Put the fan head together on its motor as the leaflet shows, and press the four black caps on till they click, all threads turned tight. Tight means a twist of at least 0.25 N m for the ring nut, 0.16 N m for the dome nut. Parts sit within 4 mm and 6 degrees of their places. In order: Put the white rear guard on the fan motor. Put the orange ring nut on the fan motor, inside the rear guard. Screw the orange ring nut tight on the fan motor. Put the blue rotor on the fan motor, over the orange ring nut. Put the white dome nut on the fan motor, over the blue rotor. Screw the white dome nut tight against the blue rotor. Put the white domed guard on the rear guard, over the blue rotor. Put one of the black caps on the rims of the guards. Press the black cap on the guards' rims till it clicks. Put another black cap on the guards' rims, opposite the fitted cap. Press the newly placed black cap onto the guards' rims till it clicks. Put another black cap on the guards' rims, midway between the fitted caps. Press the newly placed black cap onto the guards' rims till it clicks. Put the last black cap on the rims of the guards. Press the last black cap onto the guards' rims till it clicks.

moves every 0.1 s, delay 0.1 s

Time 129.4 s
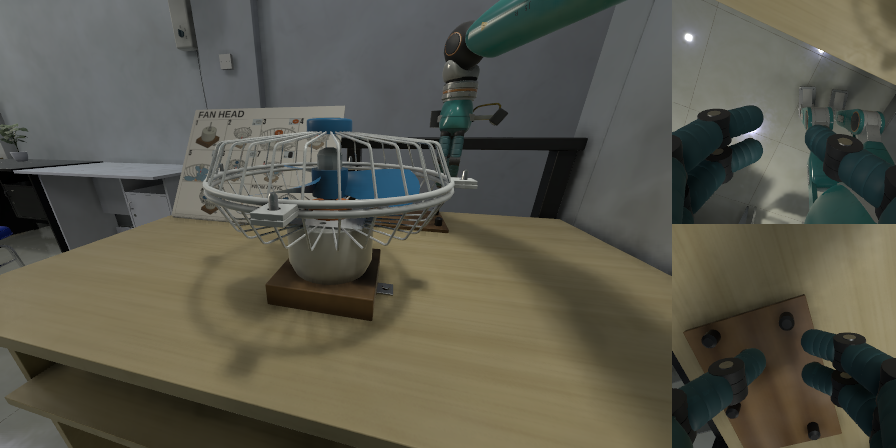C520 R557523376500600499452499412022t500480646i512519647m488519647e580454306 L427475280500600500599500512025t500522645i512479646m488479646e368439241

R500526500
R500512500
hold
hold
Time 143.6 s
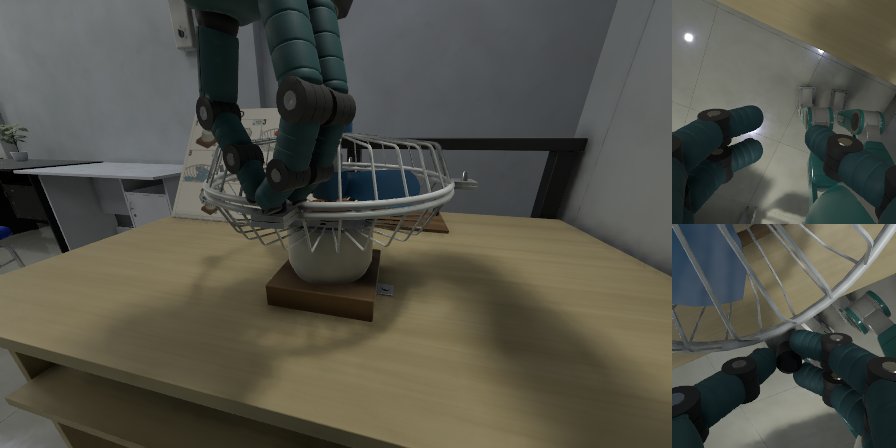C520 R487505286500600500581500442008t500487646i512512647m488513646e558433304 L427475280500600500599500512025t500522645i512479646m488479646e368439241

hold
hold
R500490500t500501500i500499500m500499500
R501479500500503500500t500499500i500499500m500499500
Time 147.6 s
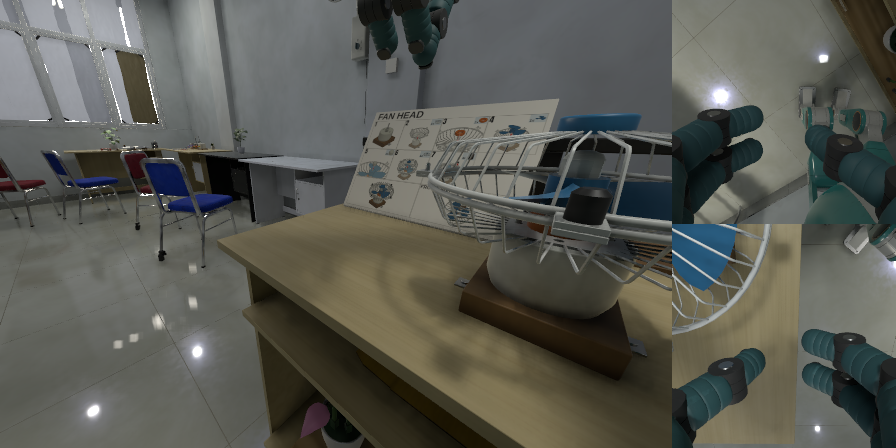C520 R512482300500600500435500424022t500480646i512519647m488519646e585417289 L427475280500600500599500512025t500522645i512479646m488479646e368439241

R530508516
R542508523
R550507528
R553506529
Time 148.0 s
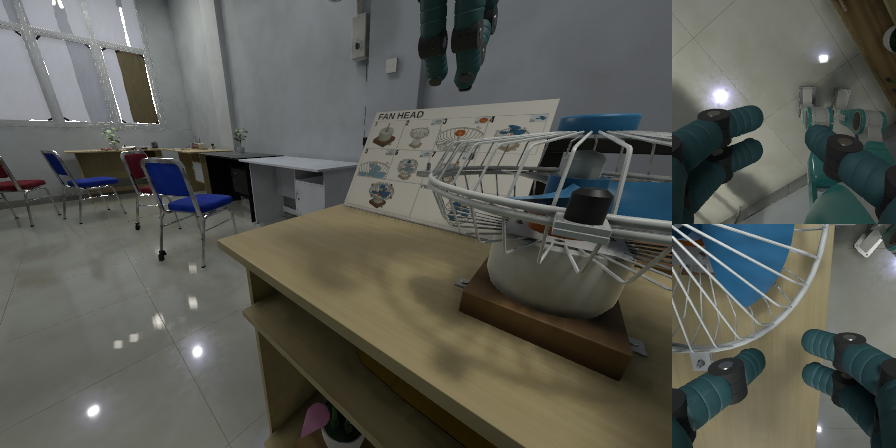C520 R526486308500600500435500424022t500480646i512519647m488519646e595422287 L427475280500600500599500512025t500522645i512479646m488479646e368439241

R553504529e531514482
R553503530e526511482
R553502530
R553503530
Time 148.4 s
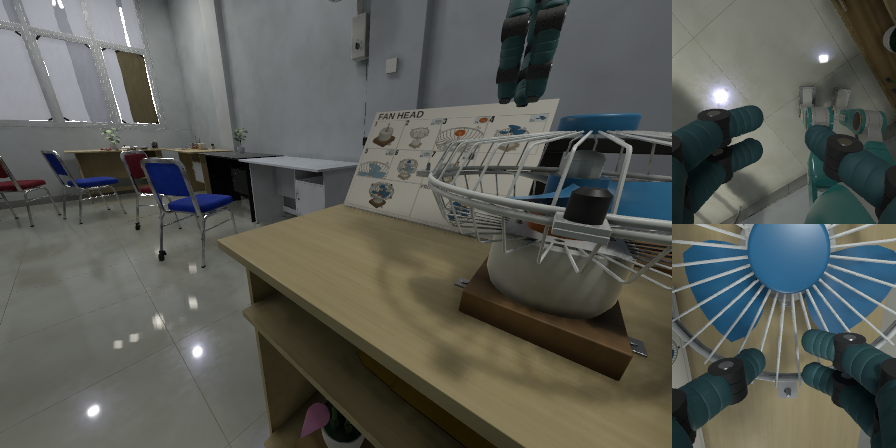C520 R549487321499600500435499424022t500480646i512519647m488519646e609429279 L427475280500600500599500512025t500522645i512479646m488479646e368439241

R553505530
R553507530
R553509530
R551512529e505506497
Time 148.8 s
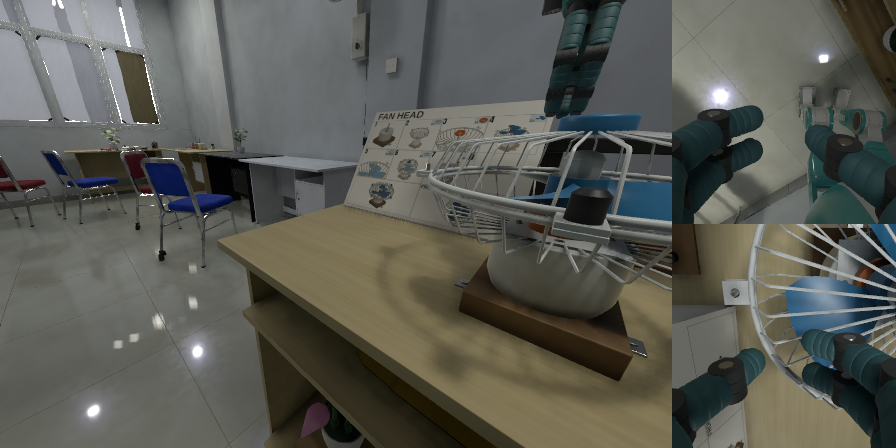C520 R573490334499600500435499424022t500480646i512519647m488519646e616434274 L427475280500600500599500512025t500522645i512479646m488479646e368439241

R551517528
R549522528
R546530526
R541537524
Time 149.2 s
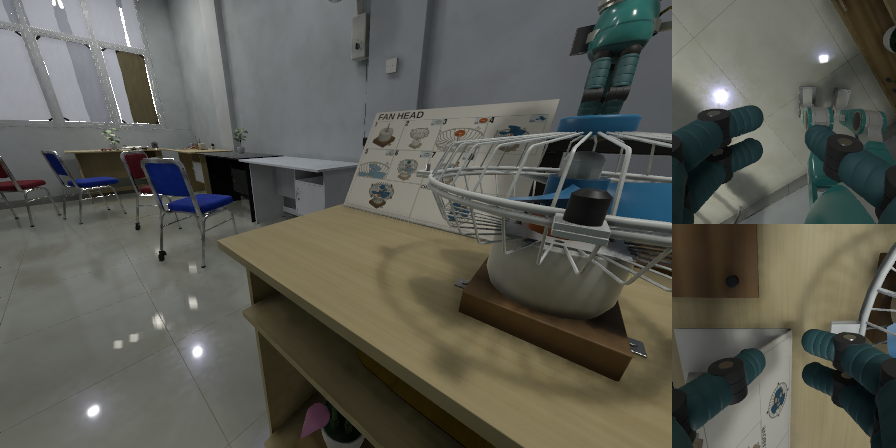C520 R595498346499600500435499424022t500480646i512519647m488519646e618438275 L427475280500600500599500512025t500522645i512479646m488479646e368439241

R534545520
R526551515
R517554509e496517511
R509551505e495515512
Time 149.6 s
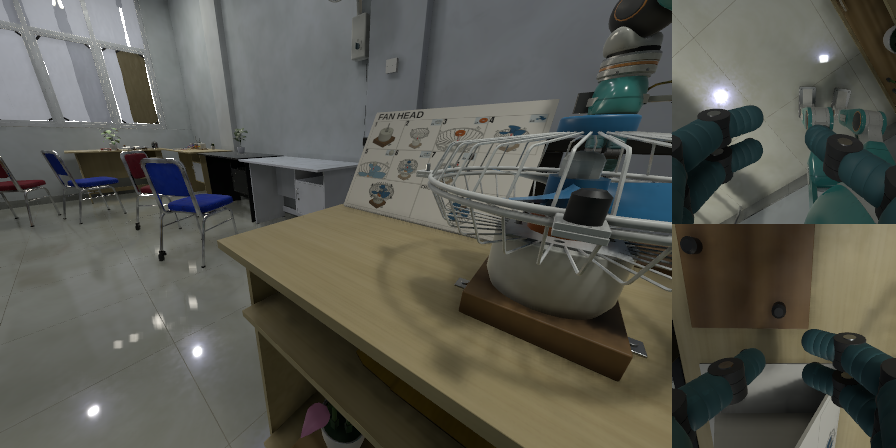C520 R609518353500600500435500424022t500480646i512519647m488519646e616445280 L427475280500600500599500512025t500522645i512479646m488479646e368439241

R504539502
R501525501
R499512500
R499503500
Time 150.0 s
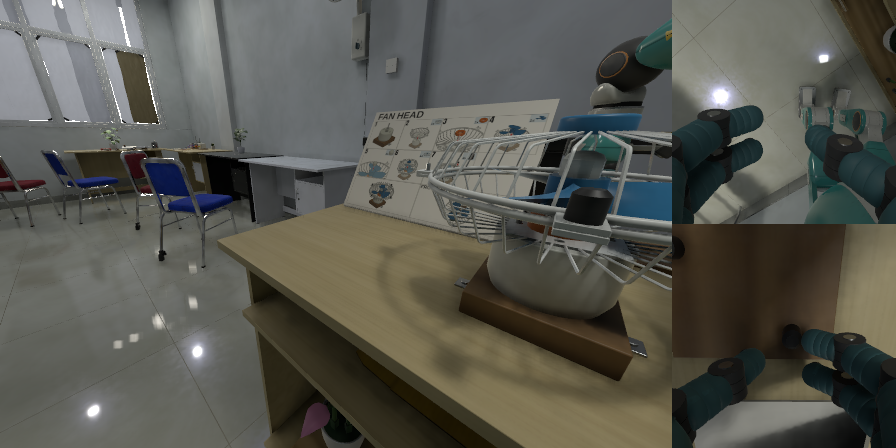C520 R610533355500600500435500424022t500480646i512519647m488519646e614451284 L427475280500600500599500512025t500522645i512479646m488479646e368439241

hold
hold
R499504499500498500500
R499509499500495500500
R499514498500493500500
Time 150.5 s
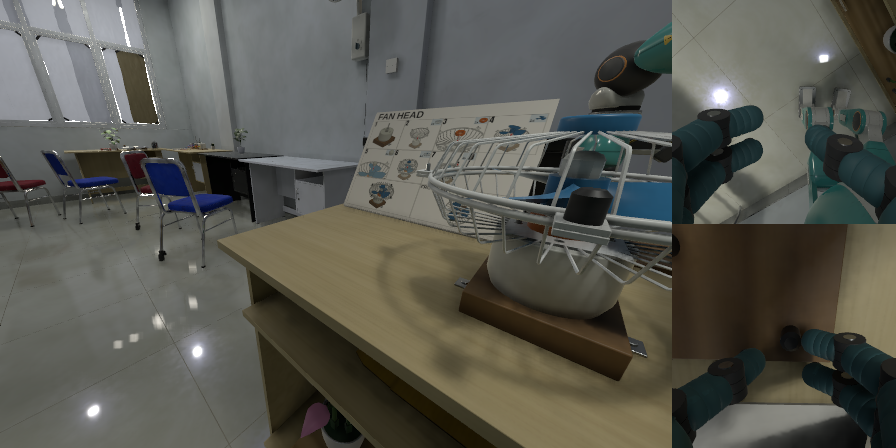C520 R610534354500600500436500423022t500480646i512519647m488519646e614451284 L427475280500600500599500512025t500522645i512479646m488479646e368439241

R499517499500493501500
R499515499
R500510500500499500500
hold
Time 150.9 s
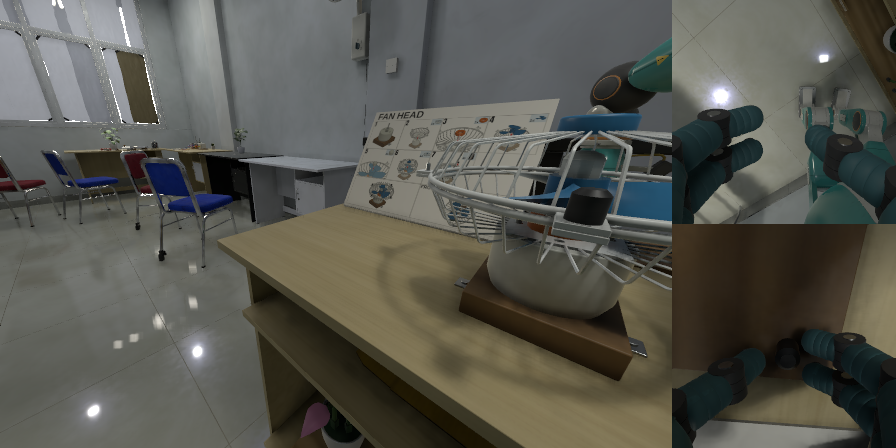C520 R610541354499600500442500418022t500480646i512519647m488519646e614454285 L427475280500600500599500512025t500522645i512479646m488479646e368439241

R500501500
Rt500505500i500495500m500496500
Ri500494500
Rt500506500m500496500
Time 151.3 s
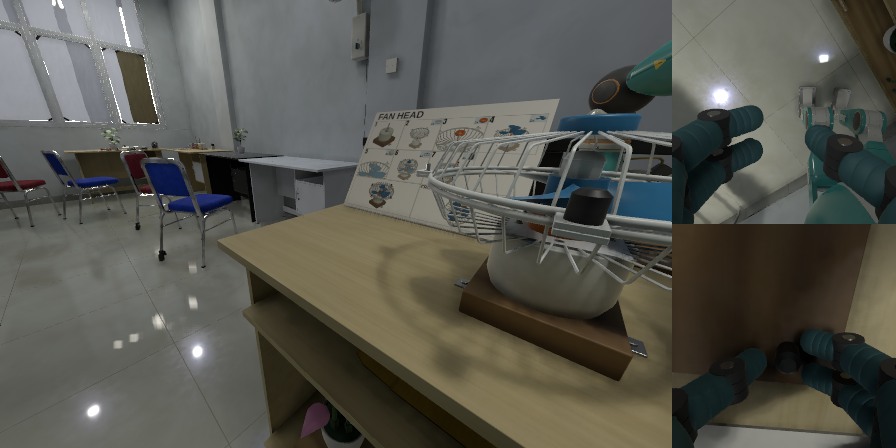C520 R610541354500600500442500418019t500482646i512517647m488517646e614454285 L427475280500600500599500512025t500522645i512479646m488479646e368439241

Rt500506500i500494500m500495500
Rt500505500i500494500
Rt500505500i500494500m500495500
Rt500502499i500498499m500499500
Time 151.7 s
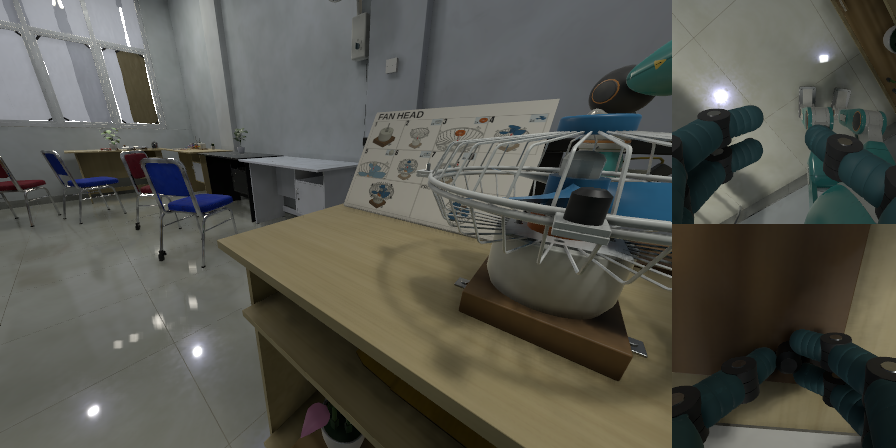C520 R610541354500600500442500418008t500487646i512511647m488513647e614454285 L427475280500600500599500512025t500522645i512479646m488479646e368439241

Rt500506497i500496497m500497498
Rt500510495i500493496m500494497
Rt500511495i500492497m500492497
Rm500492497
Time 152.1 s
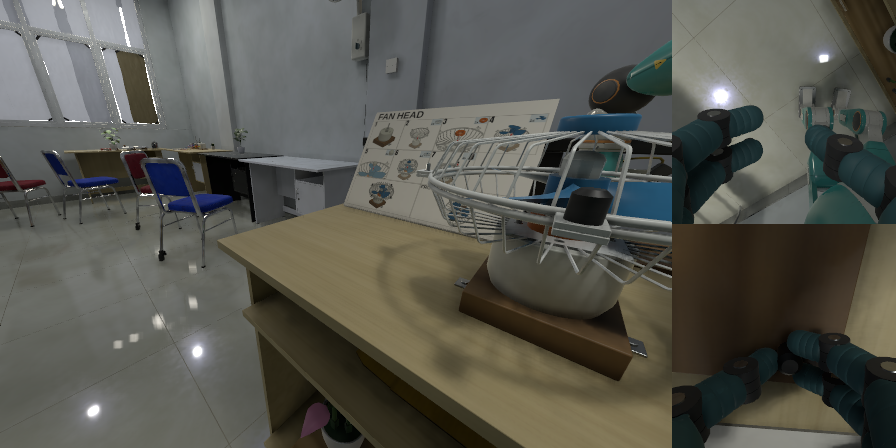C520 R610541354500600500442500418006t500489645i512510646m488513646e614454285 L427475280500600500599500512025t500522645i512479646m488479646e368439241

hold
Rm500492497
hold
hold
R500492500
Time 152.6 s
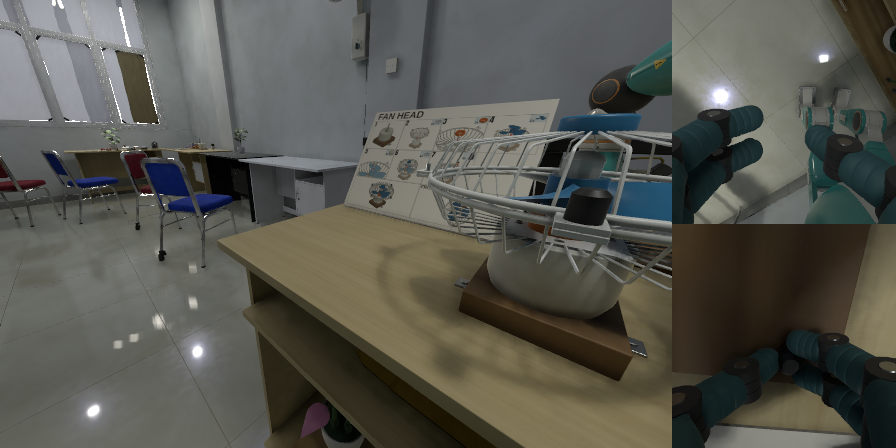C520 R610541354500600500442500418005t500489645i512510647m488513646e614454285 L427475280500600500599500512025t500522645i512479646m488479646e368439241

R499483500500497500500
R496469497500484500500
R491458493499469500500
R484452488499458500500
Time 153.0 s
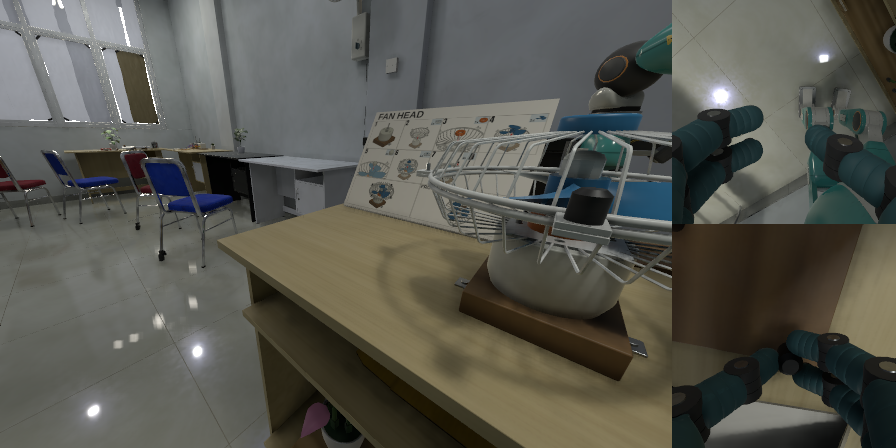C520 R608532353500600500456500410005t500489645i512510647m488512646e615451283 L427475280500600500599500512025t500522645i512479646m488479646e368439241

R479452484500452500500
R475452481500450500500e508483483
R473454480499449500500e505483485
R471457479499449500500
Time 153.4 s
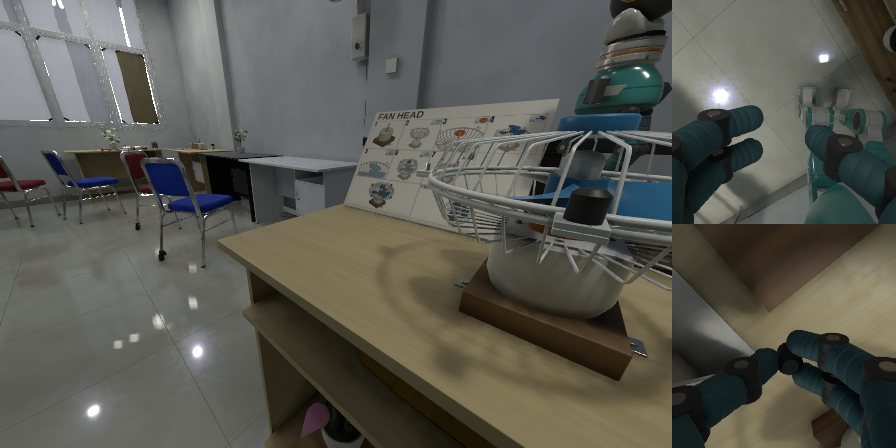C520 R599511346500600500526500403005t500489645i512510647m488512646e619444276 L427475280500600500599500512025t500522645i512479646m488479646e368439241

R470459478499450500500
R469465477499452500500
R470473478499457501500
R480491485499471501500
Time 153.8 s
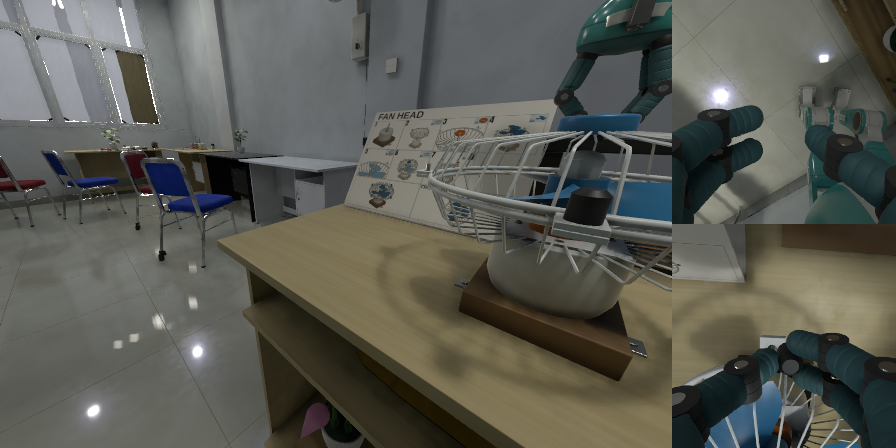C520 R586494336501600501584500446005t500489645i512510647m488512646e621439271 L427475280500600500599500512025t500522645i512479646m488479646e368439241

R492507494499486500500
R498510499499495500500
hold
R500500500500500501500
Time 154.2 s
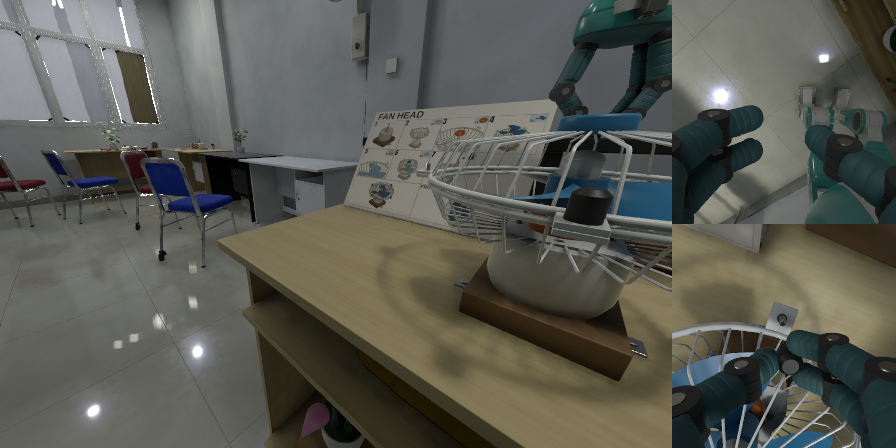C520 R582495333501600500593499464005t500489645i512510647m488512646e621439271 L427475280500600500599500512025t500522645i512479646m488479646e368439241

hold
R500500500
hold
hold
R500503502
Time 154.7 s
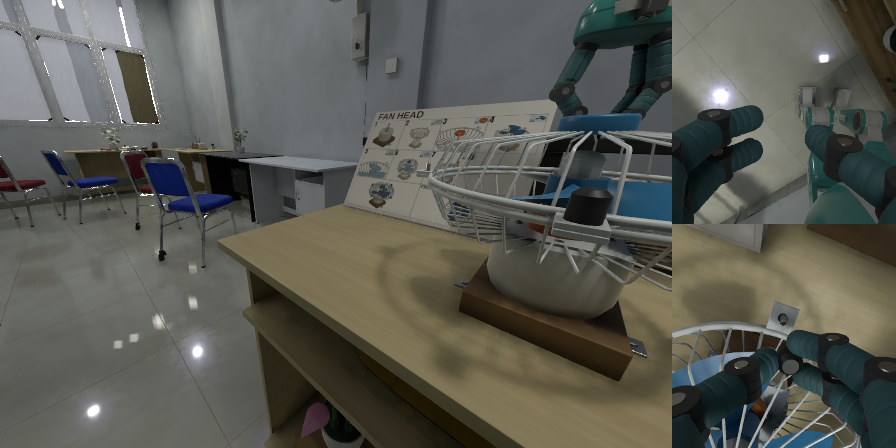C520 R582495333500600500593500464005t500489645i512510647m488512646e621439270 L427475280500600500599500512025t500522645i512479646m488479646e368439241

R500506505
R501510506
R501514506
R500515503
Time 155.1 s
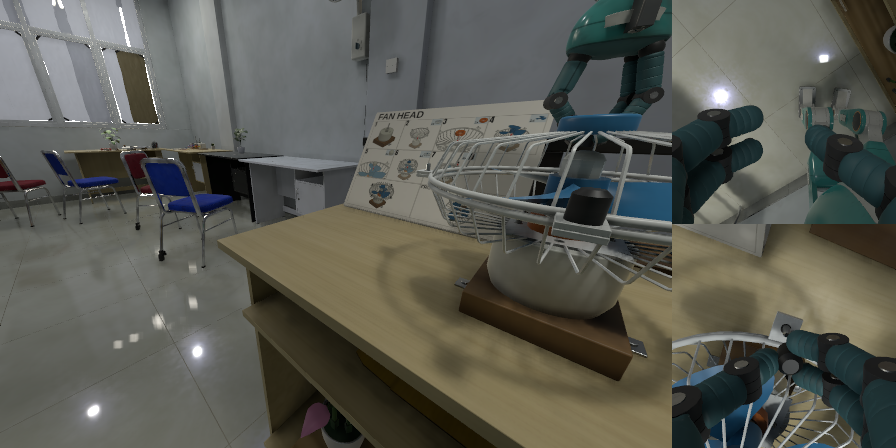C520 R582499335500600500593500464005t500489645i512510647m488512646e621440272 L427475280500600500599500512025t500522645i512479646m488479646e368439241

R500514501
R500512500e500500500
R500510500e499498500
R500506500
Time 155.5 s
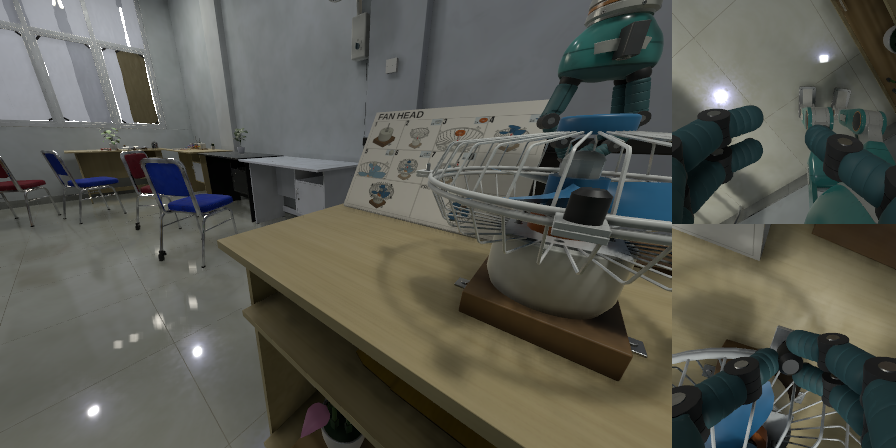C520 R582504336500600500593500464005t500489645i512510647m488512646e620441273 L427475280500600500599500512025t500522645i512479646m488479646e368439241

R500504500
hold
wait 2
Rt500507498i500494498m500493498
Rt500502499i500498499m500498499
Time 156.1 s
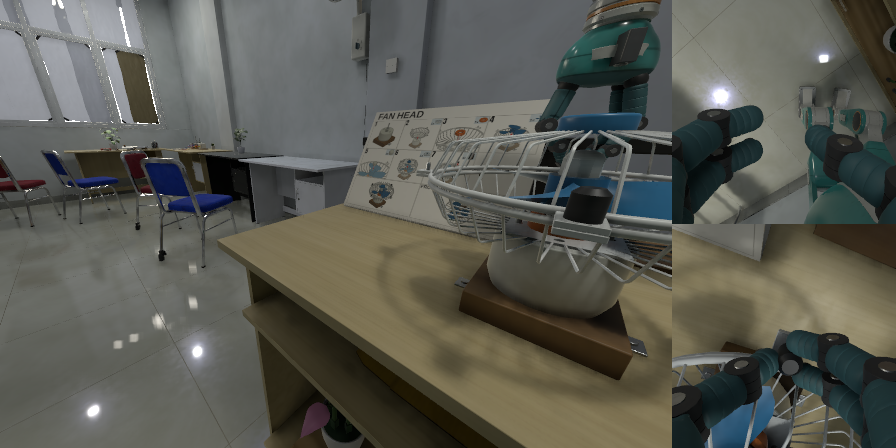C520 R582505336500600500593500464005t500489645i512510647m488512646e620440273 L427475280500600500599500512025t500522645i512479646m488479646e368439241

Rt500499500i500501500m500501500
Rt500498500i500502500m500502500
Rt500497500i500503500m500503500
Rt500496500i500505500m500504500
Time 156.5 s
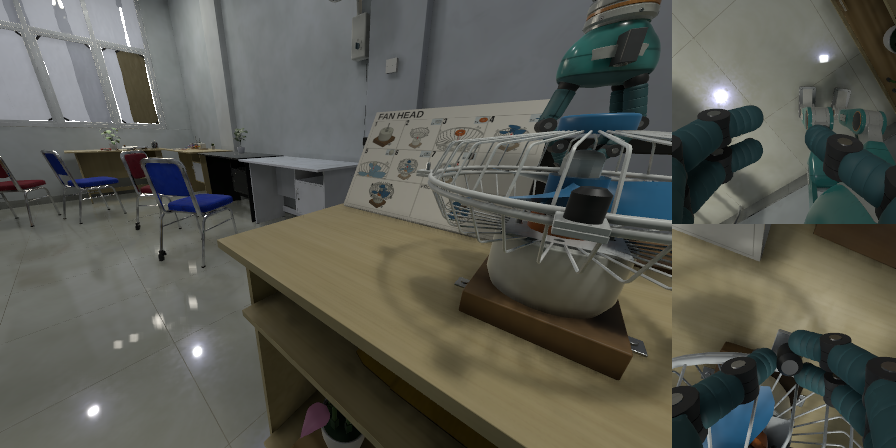C520 R582505336500600500593500464009t500487645i512511647m488514646e620440273 L427475280500600500599500512025t500522645i512479646m488479646e368439241

Rt500495500i500508500m500506500
Rt500496500i500506500m500503500
R500500500i500503500
hold
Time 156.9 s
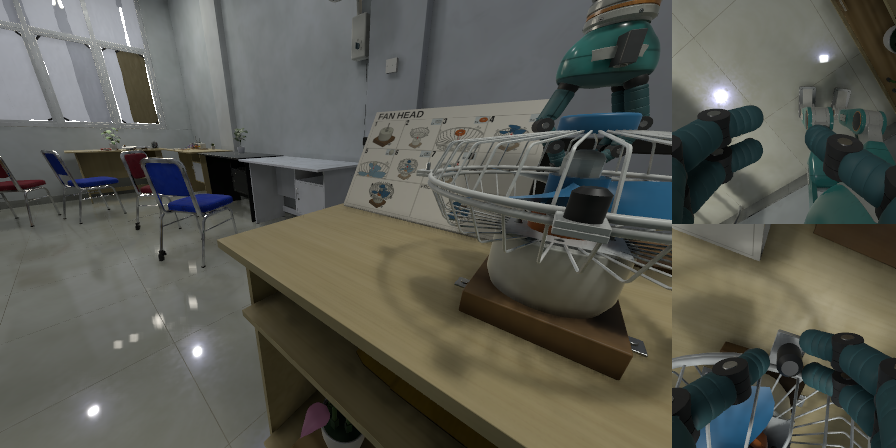C520 R582506336500600500593500464020t500482645i512518647m488519646e620441273 L427475280500600500599500512025t500522645i512479646m488479646e368439241

Rt500499500
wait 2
R500496500
R500492500
R501489499
R504488499
